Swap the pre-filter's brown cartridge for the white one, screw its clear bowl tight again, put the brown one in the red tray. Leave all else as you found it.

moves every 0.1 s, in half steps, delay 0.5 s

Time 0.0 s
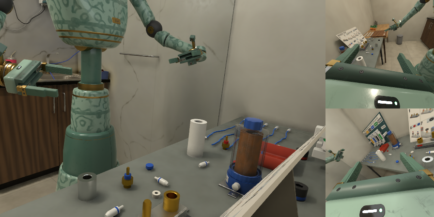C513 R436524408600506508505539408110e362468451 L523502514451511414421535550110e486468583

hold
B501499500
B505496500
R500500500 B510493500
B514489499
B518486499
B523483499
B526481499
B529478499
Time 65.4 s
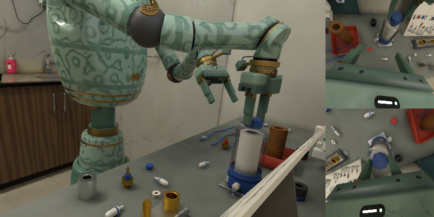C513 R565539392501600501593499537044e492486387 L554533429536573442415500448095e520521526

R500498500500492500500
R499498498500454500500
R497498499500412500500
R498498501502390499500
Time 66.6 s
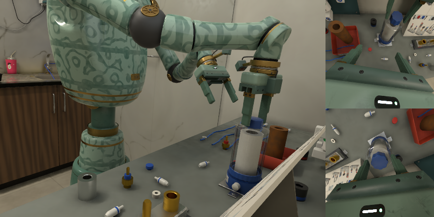C513 R565539392500600500576500565061e492486388 L554533429536573442415500448095e520521526

R500500500500386500500e501492497
R500498500500386500500
R499498498500386500500
R498500501502384499500
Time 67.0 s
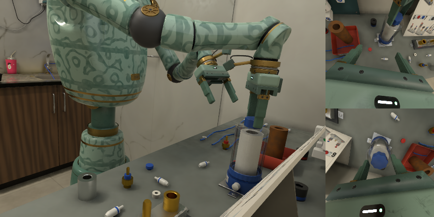C513 R565539392500600500501500600061e492486388 L554533429536573442415500448095e520521526

R498500501502386499500
R498500501500386500500
R500498500500386500500
R500498500500386500500
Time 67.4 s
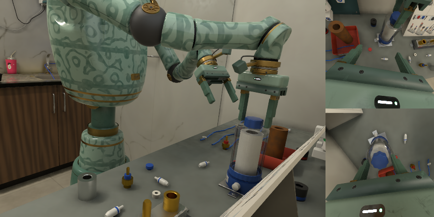C513 R565539392500600500420500560061e493485387 L554533429536573442415500448095e520521526

R500500500502386499500
R498500501502386499500
R500498500500386500500
R500498500500386500500
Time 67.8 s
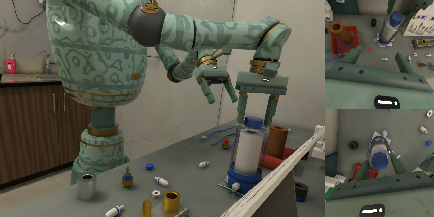C513 R565539392500600500402500481061e492485387 L554533429536573442415500448095e520521526

R501500502502386499500
R498500501502386499500
R498500501500394500500
R500498500500434500500
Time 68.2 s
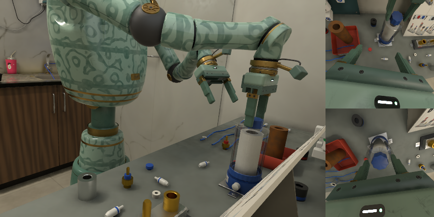C513 R565539392500600500448500414061e492485387 L554533429536573442415500448095e520521526

R500498500500474500500
hold
R498500501500500500460
R498500501500502500460
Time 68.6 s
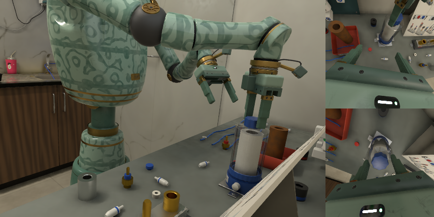C513 R565539392500600500528500404061e492485387 L554533429536573442415500448095e520521526

R500500500500502500460
R500498500500500500490
R500498500500500500490
R500498500500500500490
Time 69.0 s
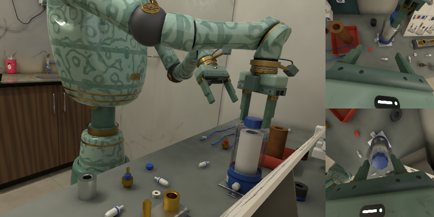C513 R565539392500600500547500412061e493485387 L554533429536573442415500448095e520521526

hold
hold
hold
hold
R500500500500546500500
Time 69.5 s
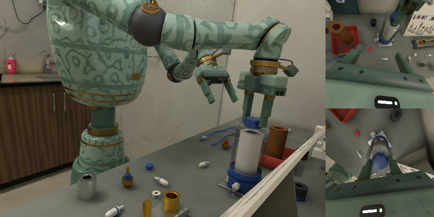C513 R565539392500600500547500412045e493485387 L554533429536573442415500448095e520521526

R500500500500590500500e501494497
R500500500500610500500
R500500500498610501500
R500500500498612501500
R500500500498610501500
R500500500498610501500
R500500500498612501500
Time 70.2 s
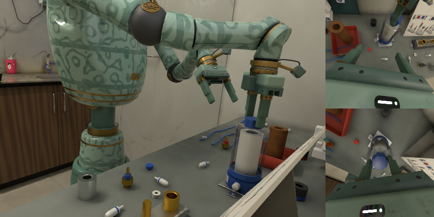C513 R565539392500600500507500400045e493485387 L554533429536573442415500448095e520521526

R500500500496610501500
R500500500496610501500
R500500500499610503500
R501500502499612503500
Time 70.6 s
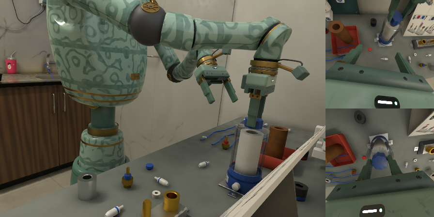C513 R565539392500600501425501434045e492485387 L554533429536573442415500448095e520521526

R501500502499612503500e503494503
R501500502501612502500
R501500502501612502500
R501500502501610502500
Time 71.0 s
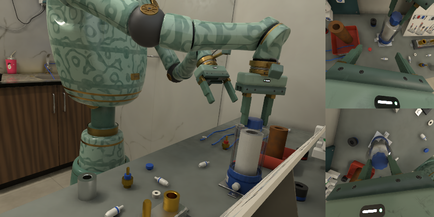C513 R565539392501600500400501498045e492486387 L554533429536573442415500448095e520521526

R501500502500610500500
R501500502500612500500
R501500502500612500500
R501500502500612500500
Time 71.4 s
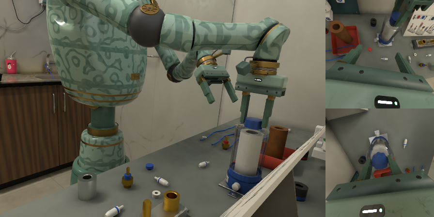C513 R565540392500600500430501572045e492486387 L554533429536573442415500448095e520521526

R501500502499610498500
R501500502497612499500e499500498
R501500502498612501500
R501500502498608501500
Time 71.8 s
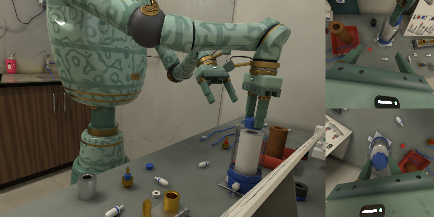C513 R565540392500600500503500600045e492486388 L554533429536573442415500448095e520521526

R501500502498596501500
R501500502498580501500
R501500502498560501500
R501500502499542503500
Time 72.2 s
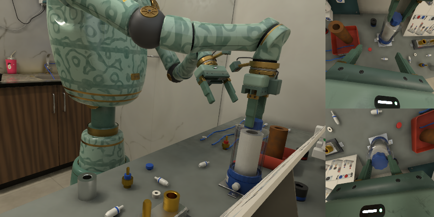C513 R565540392500600500581499558045e492486388 L554533429536573442415500448095e520521526

R501500502501524502500
hold
hold
R501500502500506500525
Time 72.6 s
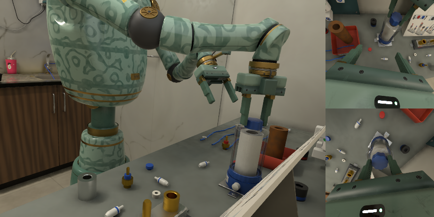C513 R565540392501600500600499508045e492487388 L554533429536573442415500448095e520521526

hold
hold
R500498500
R500494500
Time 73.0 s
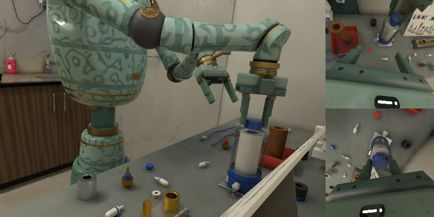C513 R565540392500600500600500495045e492486389 L554533429536573442415500448095e520521526

R498478501
R498458501499500498500
R496440499498498488500e484498463
R496432499495496478500e470506449
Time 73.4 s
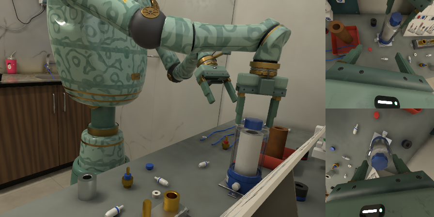C513 R565540392500600500600500493070e492486389 L554533429536573442415500448095e520521526

R492430501493494471500
R490432503493494466500
R490434503494494468500
R492442502495494472500
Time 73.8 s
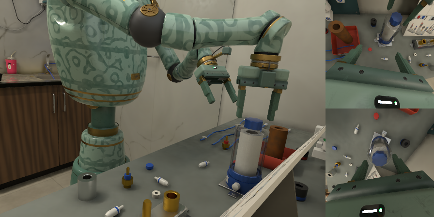C513 R565534392501600500600499493070e492486388 L554533429536573442415500448095e520521526

R494466502496496482500
R498488501
hold
hold
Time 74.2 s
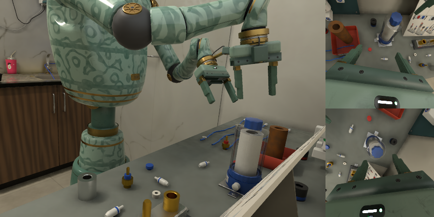C513 R563519393524597495597476497070e485488377 L554533429536573442415500448095e520521526

hold
hold
hold
hold
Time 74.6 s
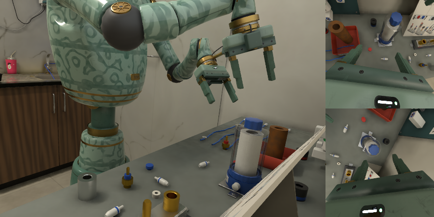C513 R563513393534594494594466500070e481489372 L554533429536573442415500448095e520521526

hold
hold
hold
hold
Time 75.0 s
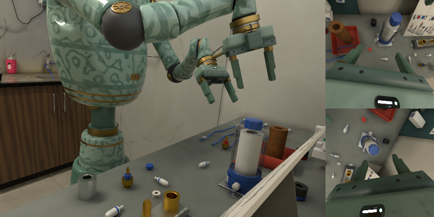C513 R563513393534594494594466500070e481488372 L554533429536573442415500448095e520521526

hold
hold
hold
hold
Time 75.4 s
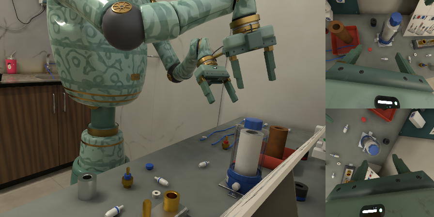C513 R563513393534594494594466500070e481488372 L554533429536573442415500448095e520521526

done
